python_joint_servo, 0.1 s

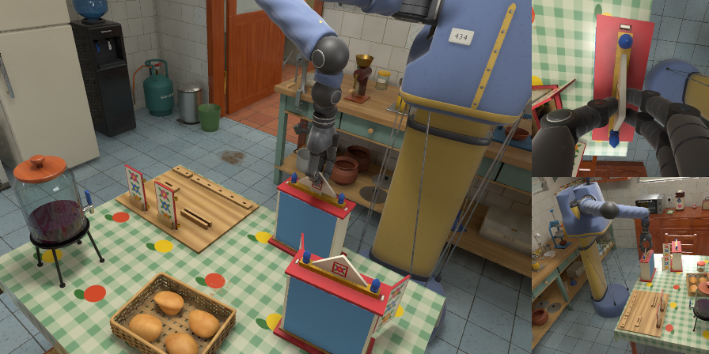R joints 103 51 -120 121 -68 1 -19, 609 -287 296, -6 4 -100, -100 6 6, 3, tips 0 -13 176, 15 13 177, -15 12 179. Torso joints 896. Base. Camera 1488 8 880, -74 -40 -55, -50 86 6
arm.servo_j([1.804, 0.885, -2.094, 2.113, -1.195, 0.020, -0.330])
arm.gripper.move(0.003)
arm.move_thumb(0.000, -0.013, 0.176)
arm.move_index(0.015, 0.013, 0.177)
arm.move_middle(-0.015, 0.012, 0.179)
torso.move(0.896)
base.move(0.000, 0.000, 0.000)

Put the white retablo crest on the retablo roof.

arm.servo_j([1.796, 0.885, -2.096, 2.111, -1.189, 0.013, -0.332])
arm.gripper.move(0.000)
arm.move_thumb(0.000, 0.000, 0.171)
arm.move_index(0.015, 0.002, 0.173)
arm.move_middle(-0.015, -0.001, 0.174)
